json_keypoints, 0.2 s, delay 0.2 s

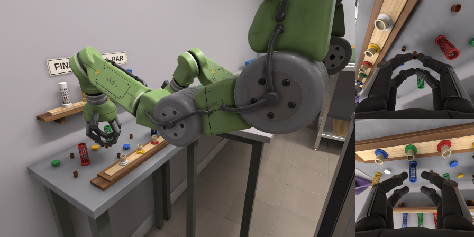R 497 -70 899, 58 -6 -81, 11 99 0, 26, tips 18 -21 147, 18 21 147, -18 20 147, -18 -21 146. L 560 131 870, 16 -19 -97, 79 62 1, 7, tips 19 11 146, 18 -11 146, -18 -6 144, -18 7 144. Base. Camera 29 509 1191, 51 -77 -38, -83 -55 -1
{"right": {"points": [427.4, -62.3, 995.8, 495.0, -92.9, 898.7, 499.9, -47.0, 898.6], "thumb": [18.3, -20.8, 147.0], "index": [18.4, 21.3, 146.7], "middle": [-18.4, 20.4, 146.5], "ring": [-18.4, -20.8, 146.4]}, "left": {"points": [541.2, 152.8, 986.6, 570.7, 138.8, 870.4, 549.6, 122.2, 870.1], "thumb": [18.6, 11.4, 146.1], "index": [18.4, -11.5, 145.9], "middle": [-18.4, -5.8, 144.2], "ring": [-18.4, 6.7, 144.2]}, "base": [0.0, 0.0, 0.000]}

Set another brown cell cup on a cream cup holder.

{"right": {"points": [529.4, -26.2, 1013.3, 579.3, -43.0, 904.4, 580.2, -13.3, 904.3], "thumb": [18.3, -10.5, 144.0], "index": [18.4, 8.0, 142.8], "middle": [-18.4, 7.9, 142.7], "ring": [-18.4, -8.2, 142.5]}, "left": {"points": [514.3, 153.4, 994.8, 544.7, 144.7, 878.6, 533.3, 128.3, 878.5], "thumb": [18.5, 4.3, 143.0], "index": [18.4, -0.5, 141.9], "middle": [-18.4, 1.2, 141.3], "ring": [-18.4, 0.6, 141.4]}}
